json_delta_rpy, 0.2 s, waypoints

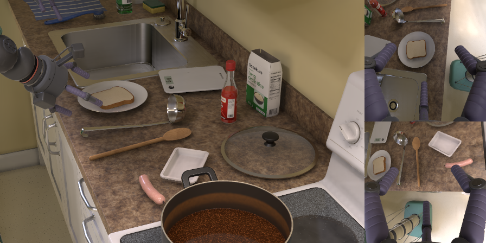R 413 -483 245, 72 24 -65, 39 -92 9, 94. L 467 46 271, 21 -74 -64, -88 -43 20, 102. Camera 175 -1693 869, 32 81 -49, 93 -36 0

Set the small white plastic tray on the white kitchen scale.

{"right": {"position": {"x": 50.1, "y": 1.0, "z": -41.9}, "rotation": {"roll": 6.6, "pitch": 3.7, "yaw": -3.3}, "grip": 0.53}, "left": {"position": {"x": 1.1, "y": -1.4, "z": 0.3}}}
